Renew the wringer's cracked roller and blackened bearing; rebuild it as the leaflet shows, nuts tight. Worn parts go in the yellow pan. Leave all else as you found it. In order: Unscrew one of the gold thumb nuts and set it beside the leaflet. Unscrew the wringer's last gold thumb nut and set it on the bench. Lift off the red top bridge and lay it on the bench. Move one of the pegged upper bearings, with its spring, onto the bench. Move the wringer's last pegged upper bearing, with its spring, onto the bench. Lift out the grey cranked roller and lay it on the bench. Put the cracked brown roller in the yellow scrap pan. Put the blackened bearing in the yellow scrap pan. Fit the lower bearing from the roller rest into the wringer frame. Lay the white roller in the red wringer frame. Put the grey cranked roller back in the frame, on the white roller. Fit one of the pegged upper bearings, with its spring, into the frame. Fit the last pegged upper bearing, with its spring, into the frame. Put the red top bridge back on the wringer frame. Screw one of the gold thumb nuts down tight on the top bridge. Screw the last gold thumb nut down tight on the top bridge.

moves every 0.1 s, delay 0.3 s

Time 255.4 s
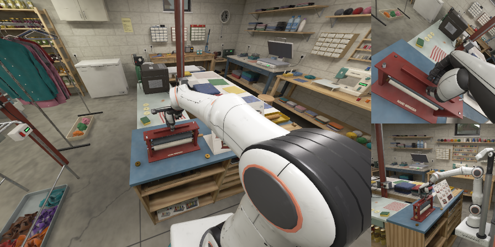C538 R482620393500600501466499594016t521547677i533584678m508583679r486561580l469559572e534536268

Rr500500505
Rt500498500i501503500m501504499r500499506l501497507
Rr500499504l501498505
Rt500501500r500496506
Rr500497505l500500502
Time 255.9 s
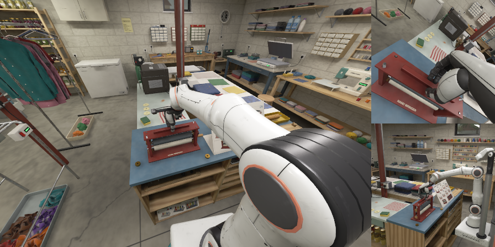C538 R482620393500600501466499594026t521542677i533589678m508590679r486560582l469558574e534536268

Rr500498505l500500502
Rr500500503l501500502
Rr500500502l501500502
R501497500r500501502l501500502
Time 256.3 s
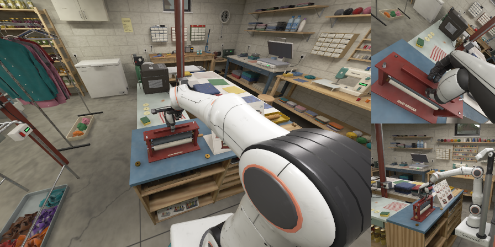C538 R482620393500600501466499594027t521542677i534590678m509591678r486557590l469556579e534536268

R501489500l500500503
R501480499
R501476499
R500478499
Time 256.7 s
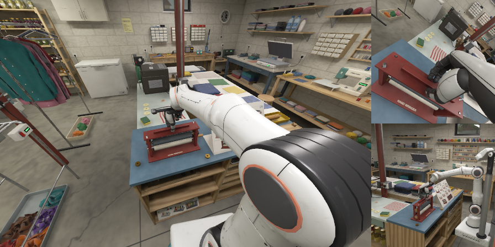C538 R482619393500600501466499594026t521543677i534590678m509591678r486557593l470556582e534536268

R500488500
R501496500
hold
hold
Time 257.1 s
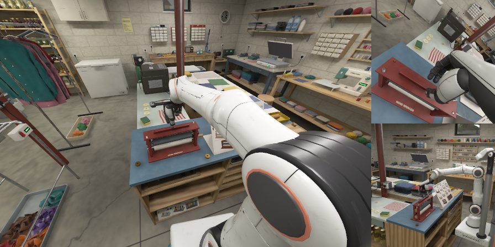C538 R482610393500600501466499594026t521543677i534590678m509591678r486557594l469556584e535536267

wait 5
Rt500498501i500504501m500499500
Rt500486503i499518504m499491494
Rt500466503i495538503m498474467
Rt500454499i490546498m499473444
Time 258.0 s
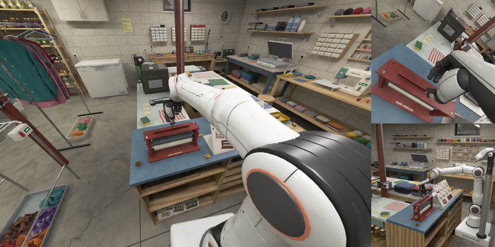C538 R482610393500600501466499594027t521543677i534590678m509591678r486557594l469556584e535536267

Rt501459495i491537494m500486444
Rm501498471
Rt500490498i497506498m501501487
Rm501501494
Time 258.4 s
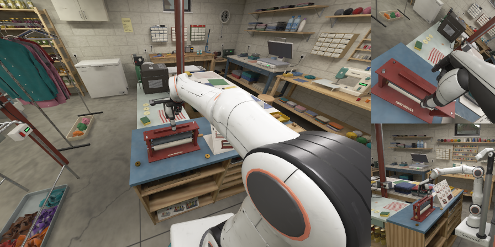C538 R482610393500600501466499594077t521501679i526637680m507561628r486557594l469556584e535536267

hold
R500491498500502500500t500511501i499495501
R499476494500505500500t500516502i500490502
R495468481500507500500t500514500i500486501
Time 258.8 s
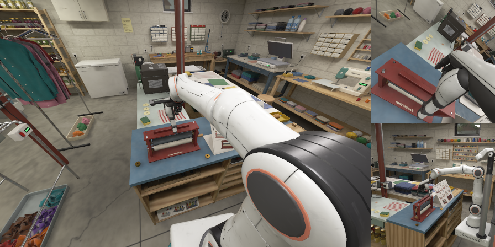C538 R482610393500600501466499594100t521484675i522648676m509562606r486557594l469556584e535536267

R490471465500509499500t500511500i500487500
R484479452500511499500t500511500i500489500
R479486445499511500500t500513500i500488500
R471491447499511500500t500512500i500488500
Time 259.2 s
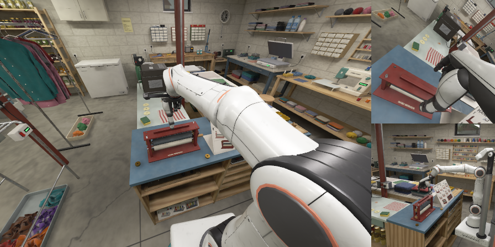C538 R480600387500600501474499597075t521502677i522634678m509562605r486557594l469556584e536536263

R461492455498512499500t500510500i500489500
R450491469498512499500t500509500i500488500
R441492485498512499500t500509500i500488500
R439499498498512500500t500509500i500488500
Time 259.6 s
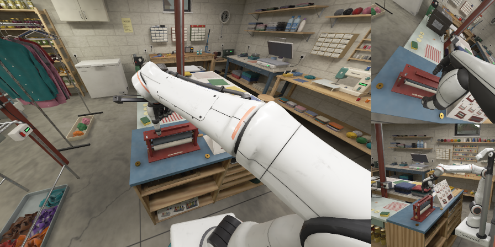C538 R469594366500600503492497600053t521517677i521618678m509562605r486557594l469556584e545537254

R440509504498512500500t500508500i500495500
R450523506498512500500t500503500i500496500
R465541504498512501500t500499500i500499500
R481555502499512501500t500506499i500491499m500500499r500500498l501500499
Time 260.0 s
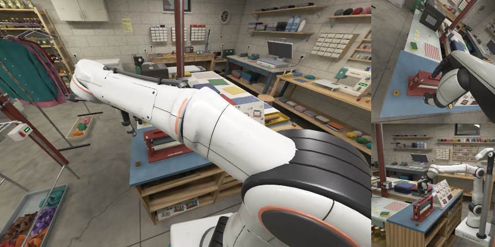C538 R444591360501600503512497599034t521528677i522603678m509562605r486557594l469556584e534536266

R494560501500511501500t500502500i500499500m500500501r500499500l501499500
R500562500500510501500t500508499i500493499m500500499r500500499l501500500
R501562499500510501500t500499500i499503500m500500501r500500501l500500501
R501563499500510501500
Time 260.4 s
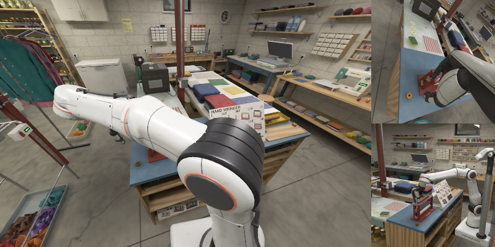C538 R430610362501600501531499595026t521532676i522598678m509562604r486557593l470556584e515539277

R501562500500510501500
R502555500500509500500
R502546499500508500500
R501529499501505500500
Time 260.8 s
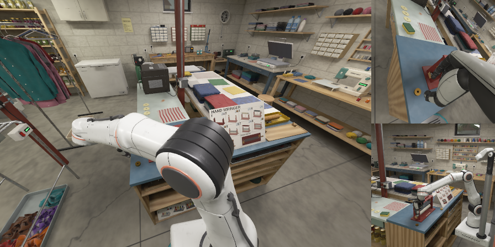C538 R430639362500600500545499589027t521533676i521600678m509562605r486557594l470556585e507542281

R501511499
R501500499500500501500
hold
hold
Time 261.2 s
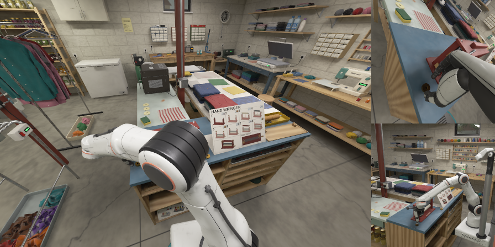C538 R430656362501600501554499584028t521532676i521600678m509562606r486557594l470556585e498547286

R501508499
R500517498
R500519498
R501514499
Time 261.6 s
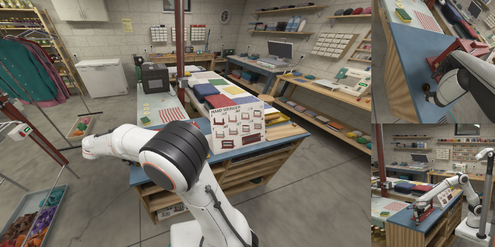C538 R430656362500600501554499584028t521532676i521600678m509562606r486557594l470556585e498547286

R502507499
hold
hold
Rt500502500i500498500
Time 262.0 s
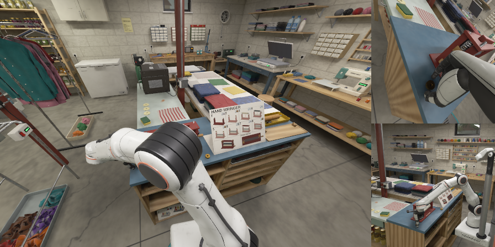C538 R430664362500600501554499584028t521532676i521600678m509562606r486557594l470556585e495549287

Rt500504500i500496500
Rt500504500i500496500
Rt500504500i500496500
Rt500503500i500496500
Rt500503500i500495500
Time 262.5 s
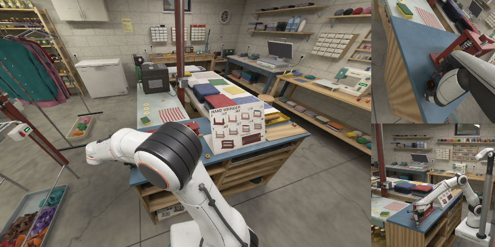C538 R430664362500600501554499584024t521535676i521598678m509562605r486557594l470556585e495549287

Rt500503500i500495500
Rt500503500i500495500
Rt500503500i500495500
Rt500504500i500495500
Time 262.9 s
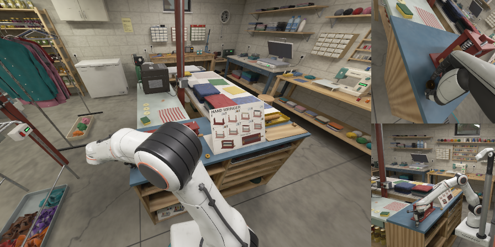C538 R430664362500600501554499584017t522539676i522593678m509562605r486557594l470556585e495549287

Rt500501500i500498499r500500499
Rt500507498i501493497m500500497r500500497l501500498
Rt501512497i502487496m500499495r500500496l501500496
Rt501515496i502486496m500500495r500500496
Rm500500495r500500496l501501496
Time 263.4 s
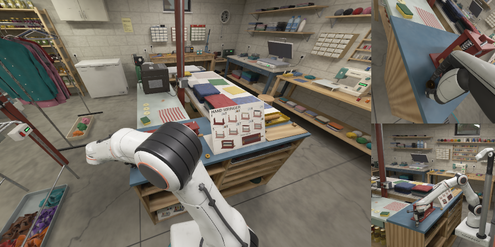C538 R430664362500600501554499584013t522541677i522589678m509562605r486557594l470556585e495549287

Rm500500496r500500496l501501496
Rm500500496r500500496
Rm500500496r499501496l500501497
Rm500500496r499501496l500501497
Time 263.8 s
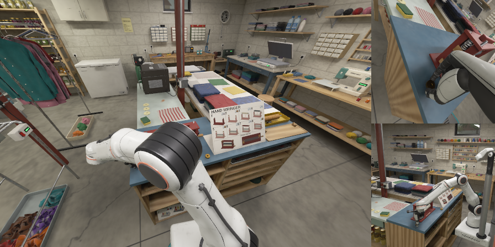C538 R430664362500600501554499584012t522542676i522587678m509562600r486557589l470556580e495549287

R501496500m500500496r500501496l500501497
R501483500m500500496r500501497l500501497
R501467500
R501452500500498500500m500502498r499502498l500501499
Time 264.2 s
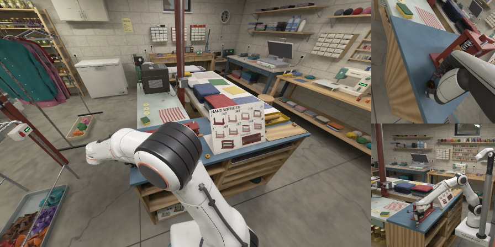C538 R430664362500600501554499584012t522542676i522588678m509562594r486557584l470558576e495549287

R502444500500495500500
R505442502500487500500
R508447505500478500500m500500499r500502499
R509457506500473500500
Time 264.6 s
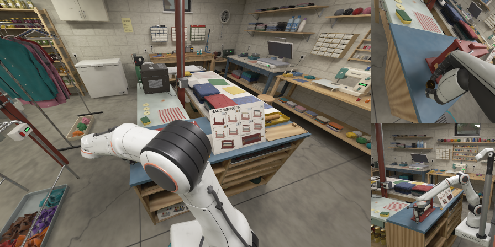C538 R430654362500600501553499585012t522542676i522588678m509562590r486558581l469559573e500546284

R509466506500471500500
R509473506500470500500
R510476507500470501500
R509479507500471501500
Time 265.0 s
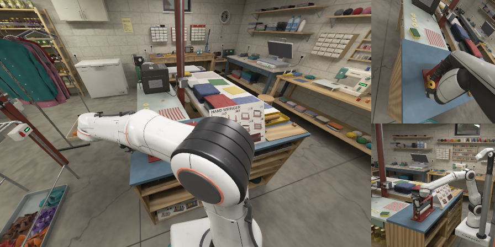C538 R433629364500600501526499597013t522542676i522588678m510564589r486561579l469559573e514539278

R509480506500472501500
R510483506500474501500
R511485507500476501500
R511488508500477502500
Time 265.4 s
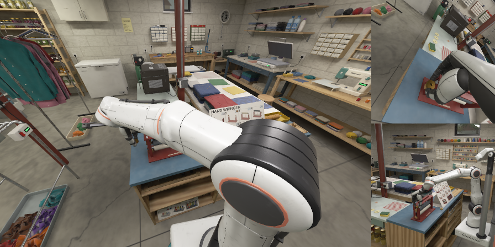C538 R436618367501600500479500598013t522542676i522588678m510564589r486561579l469559573e527537272

R512490509499478502500
R513492510499478501500
R513494510499478501500
R514496510499478501500
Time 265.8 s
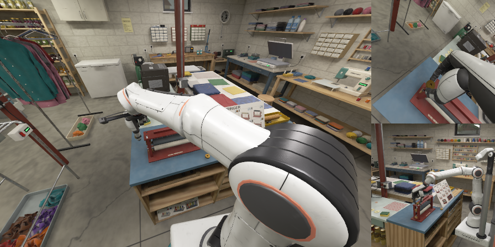C538 R440612369501600500444501583013t522542676i522588678m510564589r486561579l469559573e532536269

R513499510500480501500
R509508507499486501500
R506515504499492501500
R503512501
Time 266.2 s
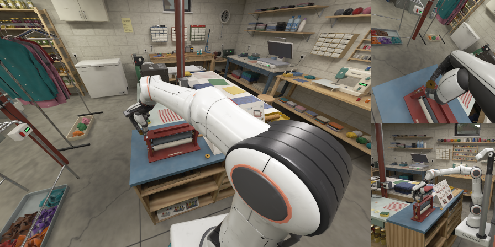C538 R446609374501600500419501558013t522542676i522588678m510564589r486561579l469559573e531536273

hold
hold
hold
R501504500
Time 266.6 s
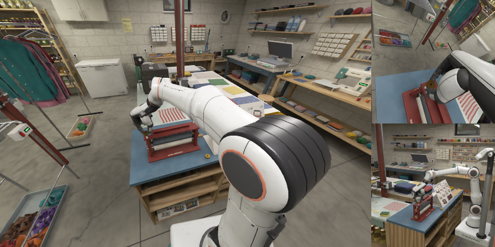C538 R448614376500600500411500545012t522542676i522588678m510564589r486561579l469559573e529537276

R502508499
R502511499
R501510499500502500500
R501505500500509500500
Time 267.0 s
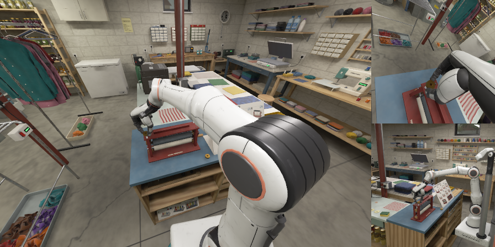C538 R448615376500600500411500546012t522542676i522588678m510564589r486561579l469559573e529537276

R501501499500517500500
R502500499501520499500
R502500499501519499500
R501500500501518500500
